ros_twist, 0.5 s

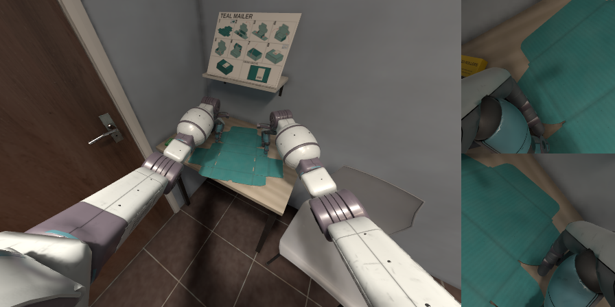R 928 38 807, -20 -3 -98, 94 29 -20, 35, tips 21 20 153, 21 95 154, 9 54 93. L 925 340 804, -34 3 -94, -94 -4 34, 0, tips 21 -44 154, 24 -70 155, 8 -54 93. Base. Head 18 44. Camera 201 24 1424, 69 22 -69, 30 -95 0

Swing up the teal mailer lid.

right_twist: {linear: {x: -0.086, y: -0.007, z: 0.007}, angular: {x: 0.00, y: 0.00, z: -0.13}}
right_gripper: {position: 0.035}
right_thumb: {thumb_x: 0.000, thumb_y: 0.000, thumb_z: 0.000}
right_index: {index_x: 0.000, index_y: 0.000, index_z: 0.000}
right_middle: {middle_x: 0.000, middle_y: 0.000, middle_z: 0.000}
left_twist: {linear: {x: -0.045, y: -0.007, z: 0.005}, angular: {x: -0.01, y: -0.01, z: -0.12}}
left_gripper: {position: 0.000}
left_thumb: {thumb_x: 0.000, thumb_y: 0.000, thumb_z: 0.000}
left_index: {index_x: -0.001, index_y: -0.005, index_z: 0.000}
left_middle: {middle_x: 0.000, middle_y: 0.000, middle_z: 0.000}
cmd_vel: {linear: {x: 0.000, y: 0.000}, angular: {z: 0.000}}
head: {pan: 0.00, tilt: 0.00}
